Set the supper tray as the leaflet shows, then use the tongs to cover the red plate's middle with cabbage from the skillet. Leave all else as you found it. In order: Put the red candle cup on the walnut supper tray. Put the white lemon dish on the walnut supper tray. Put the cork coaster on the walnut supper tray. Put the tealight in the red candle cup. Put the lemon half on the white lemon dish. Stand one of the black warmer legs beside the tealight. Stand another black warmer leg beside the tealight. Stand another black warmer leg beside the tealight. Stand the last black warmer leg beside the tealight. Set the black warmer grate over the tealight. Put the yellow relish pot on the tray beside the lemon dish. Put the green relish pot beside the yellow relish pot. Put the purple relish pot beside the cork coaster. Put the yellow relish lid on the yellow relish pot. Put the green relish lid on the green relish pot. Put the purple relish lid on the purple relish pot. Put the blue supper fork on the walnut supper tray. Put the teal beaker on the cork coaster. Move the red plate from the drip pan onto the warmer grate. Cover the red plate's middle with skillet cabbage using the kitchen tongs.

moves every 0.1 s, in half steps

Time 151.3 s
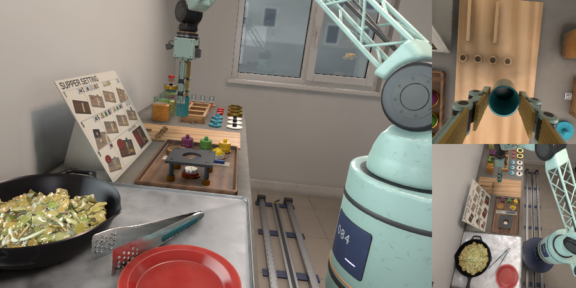C516 R469554601499600502513498599055e533412522

R505492387497506498500
R506496385495506497500
R506500385495506497500
R505500384494504498500
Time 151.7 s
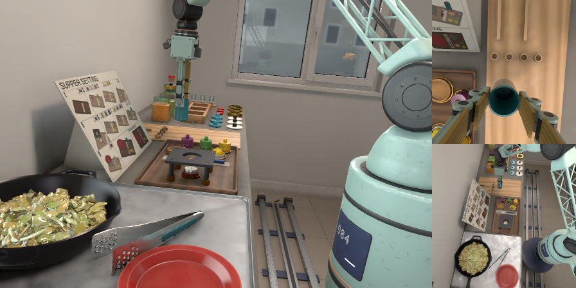C516 R470554577500600502517498598055e535399508

R506498385496504499500
R506498385496506499500
R506500385497506498500
R505504387495506497500
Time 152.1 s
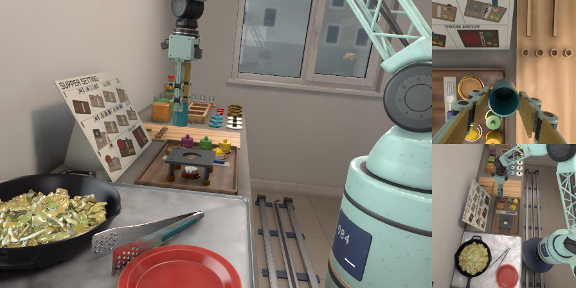C516 R472554553499600502521498598055e536390494

R505514387494506498500
R504530396496506499500
R505548419496506499500
R504556445496506499500
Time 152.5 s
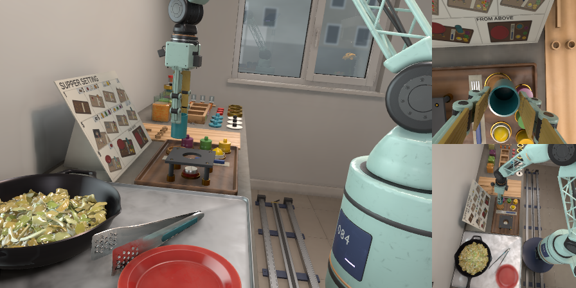C516 R473561533500600501526499597055e534386485

R501550474
R500534490
R500516500
hold
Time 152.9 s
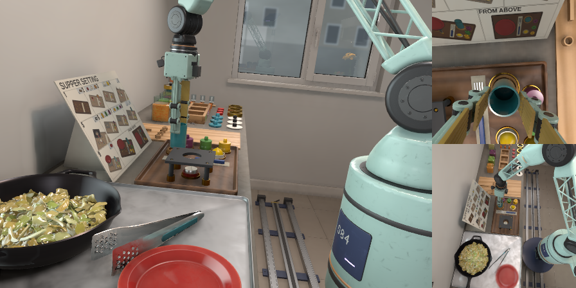C516 R473567531500600499527501596055e530389487

hold
hold
R500508500
R500516500
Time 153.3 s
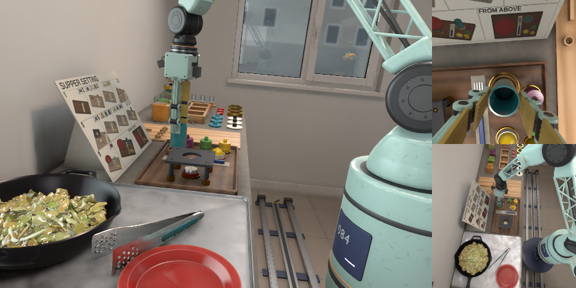C516 R473568531500600499527501596055e530389487

R500522500
R500518500
R500510500
R500504500500500500510
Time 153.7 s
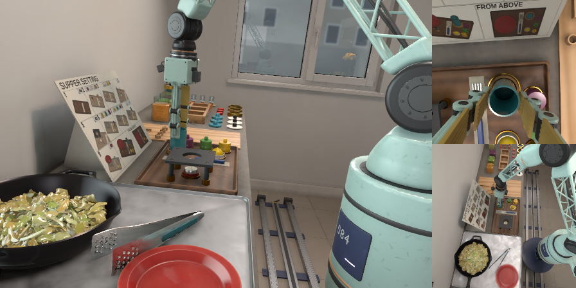C516 R473571531500600499527501596055e528391488

R500500500500500500509
hold
hold
hold
R500494500
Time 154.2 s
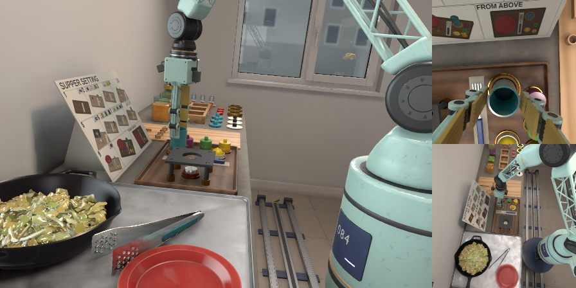C516 R473571531500600499527501596064e528391488

R500484500
R500468500
R500454500
R500448500
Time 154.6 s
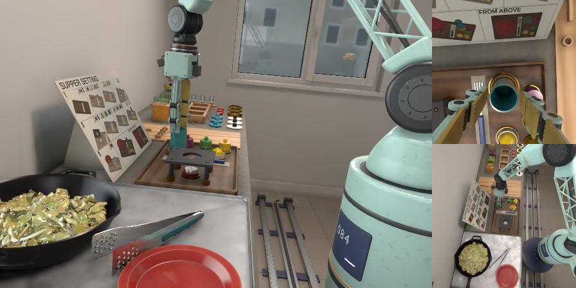C516 R473565531500600500527500596064e531388486

R500452500
R500464500
R500476500
hold
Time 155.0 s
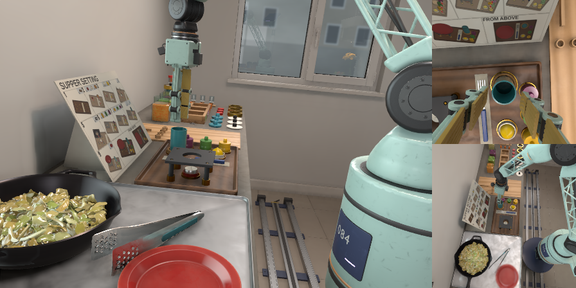C516 R473557531500600500527500596064e535384483

hold
R500500500
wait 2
B501503499
B503509498
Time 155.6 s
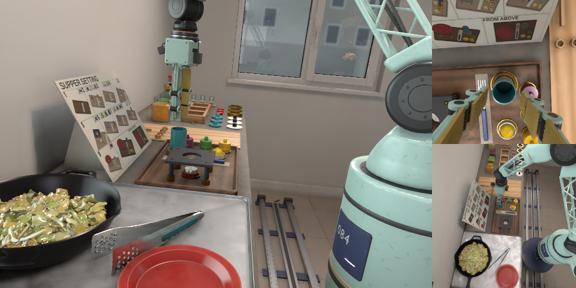C516 R473557531500600499527501596064e535384482

B504516496
B505523495
B507530493
B509536491
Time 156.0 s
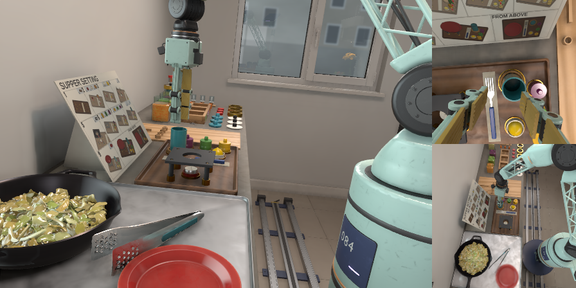C516 R474557523500600499528501596064e536384475

B510541490
B511547489
B511552488
B512556486
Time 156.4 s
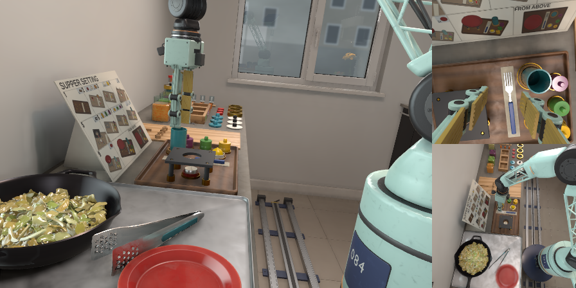C516 R476557508500600499531501595064e536384457

B512560485
B512563485
B512566485
B511568484
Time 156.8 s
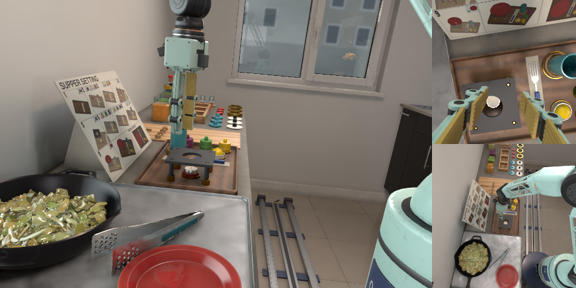C516 R480557487500600499535501594064e537384434

B511569483
B510570483
B509570484
B508569484
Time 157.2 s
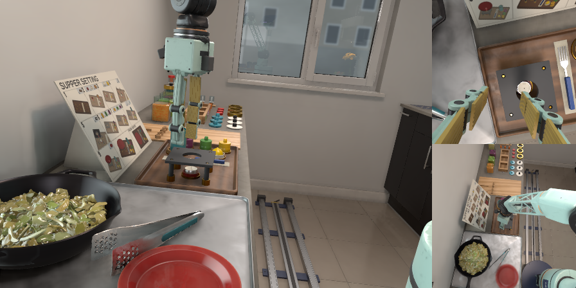C516 R484557464500600499540501592064e538384408

B507567484
B506565485
B505562485
B504558486
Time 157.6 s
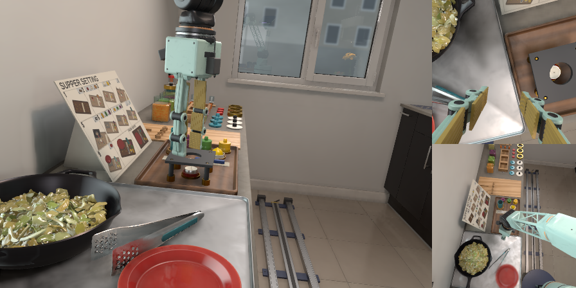C516 R488557441500600499544501590064e540384383

B503554487
B502549489
B502544490
B502538491
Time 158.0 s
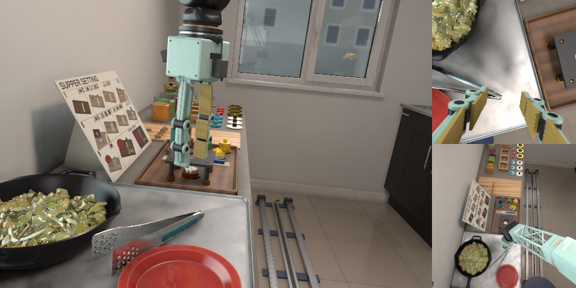C516 R491557424500600500547501588064e541384364

B501532492
B500526494
B500519496
B500512497
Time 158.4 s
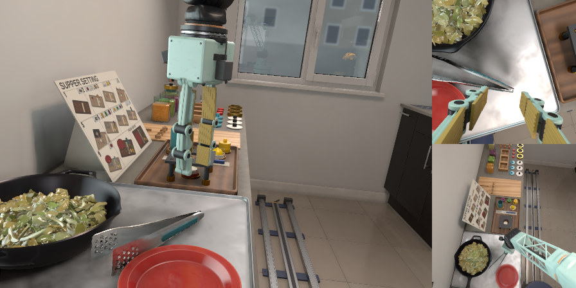C516 R493557415500600500549500587064e542384353

hold
hold
hold
hold
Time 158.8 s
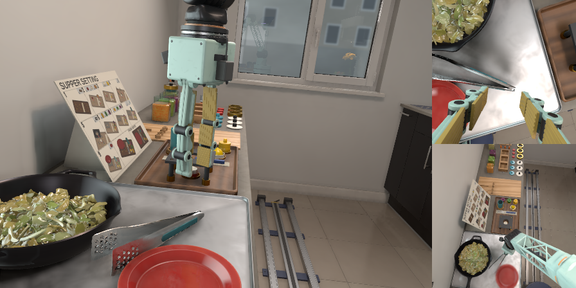C516 R493557414500600500549501587064e542384353

hold
R505506496493500503460
R510512492487498505460
R515522489478498511460
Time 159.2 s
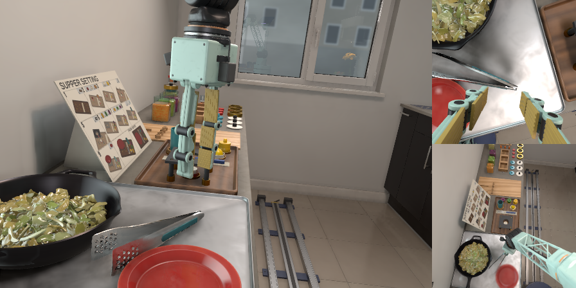C516 R494558413498600495549505587064e543385355

R519528484470496516500
R521532483466496518468
R520530482463496518500
R520530482463496518500
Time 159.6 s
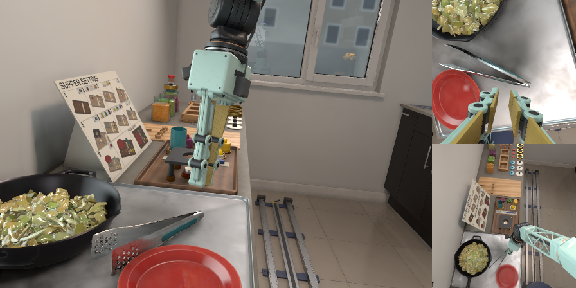C516 R498564410488596473544529585022e547392368

R520530485463498518500
R520528482463498518500
R517526485464496517500
R517526485464496517500
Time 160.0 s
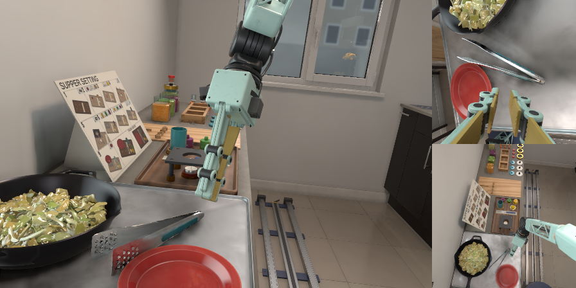C516 R502570406478584450537555575022e551405384

R516526487464496517500
R515524486463496518500
R512524486465498519500
R515526489467498516500
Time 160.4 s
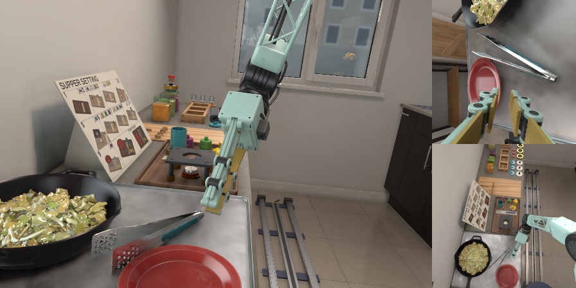C516 R505575403471565430527576559022e554422401

R516528487468498514500
R515538486468498514500
R517544485470496516500
R512540489475498512500
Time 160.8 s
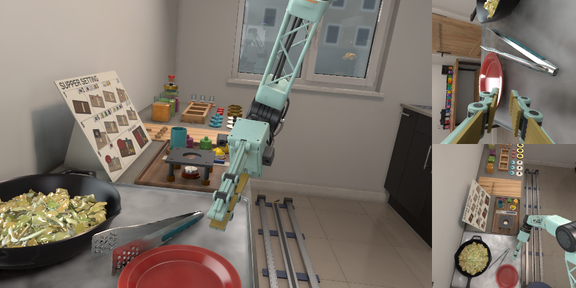C516 R509582401467545417517589542022e556442414

R507526493483498507500
R502512497492500504500
hold
R500500500500500500500
